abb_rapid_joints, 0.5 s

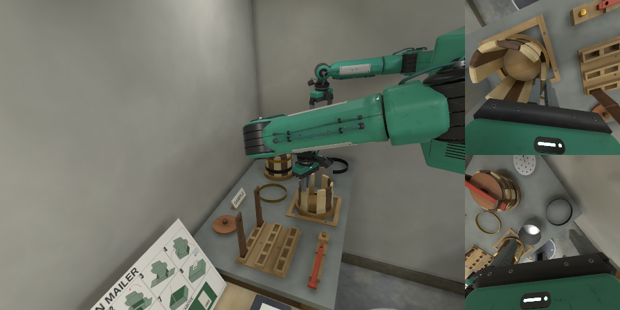R joints 78 49 -81 85 -99 89 -132, 662 -348 341, 0 -1 -100, -22 -97 1, 110. L joints 74 16 -110 91 -107 66 -109, 520 13 139, 0 0 -100, 17 99 0, 10. Torso joints 917. Base. Camera 26 809 770, 69 -58 -44, -68 -72 -11
T_ROB_R: MoveAbsJ [77.7,49.2,-80.8,84.7,-98.6,89.1,-132.1], vmax, fine, tool0;
T_ROB_R: g_MoveTo 110.0;
T_ROB_L: MoveAbsJ [73.8,16.4,-109.9,90.7,-107.3,66.4,-109.0], vmax, fine, tool0;
T_ROB_L: g_MoveTo 9.8;
Set_torso [917.5];
Set_base [0.0,0.0,0.0];

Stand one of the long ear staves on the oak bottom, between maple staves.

T_ROB_L: MoveAbsJ [74.1,16.7,-109.7,91.4,-107.6,66.5,-108.1], vmax, fine, tool0;
T_ROB_L: g_MoveTo 33.8;
Set_base [0.0,-0.1,0.0];
